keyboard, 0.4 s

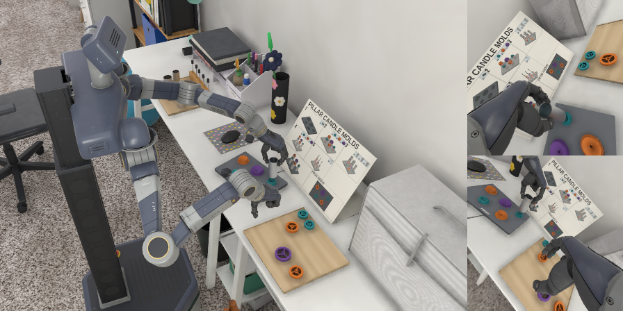R 85 1161 1089, 0 100 1, 70 -1 72, 57, tips 15 10 125, 23 82 125, 7 82 125, -10 40 66, -21 39 59. L 139 1192 1366, 0 100 0, -99 0 14, 29, tips 15 -24 124, 23 -68 125, 6 -68 125, -10 -42 56, -22 -42 51. Base. Camera 1323, -1 65 76, 100 1 0

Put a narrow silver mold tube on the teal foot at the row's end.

R> x1 L> a1 w2 x15
